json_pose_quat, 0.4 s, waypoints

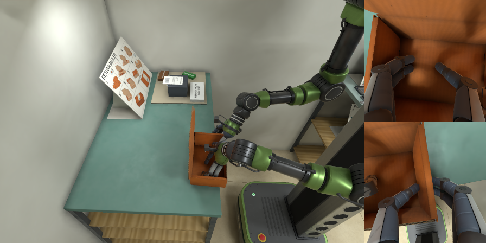R 481 -103 889, 49 -8 -87, -12 -99 2, 20, tips 0 -19 144, 12 17 145, -12 18 145. L 523 39 882, 48 5 -87, -4 -100 -8, 42, tips 0 29 144, 12 -29 146, -12 -31 145. Base. Camera 590 497 1646, 5 -69 -73, -100 -5 -2
{"right": {"position": [0.481, -0.103, 0.889], "rotation": [0.027, 0.965, -0.053, 0.257], "gripper": 0.020, "thumb": [0.000, -0.019, 0.144], "index": [0.012, 0.017, 0.145], "middle": [-0.012, 0.018, 0.145]}, "left": {"position": [0.523, 0.039, 0.882], "rotation": [0.033, -0.967, 0.028, -0.249], "gripper": 0.042, "thumb": [0.000, 0.029, 0.144], "index": [0.012, -0.029, 0.146], "middle": [-0.012, -0.031, 0.145]}, "base": [0.000, 0.000, 0.000]}

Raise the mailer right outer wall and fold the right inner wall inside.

{"right": {"position": [0.481, -0.107, 0.887], "rotation": [0.032, 0.965, -0.063, 0.251], "gripper": 0.004, "thumb": [0.000, -0.007, 0.140], "index": [0.012, 0.007, 0.142], "middle": [-0.012, 0.008, 0.142]}, "left": {"position": [0.519, 0.039, 0.873], "rotation": [0.034, -0.969, 0.027, -0.242], "gripper": 0.052, "thumb": [0.000, 0.036, 0.146], "index": [0.012, -0.033, 0.147], "middle": [-0.012, -0.034, 0.147]}}
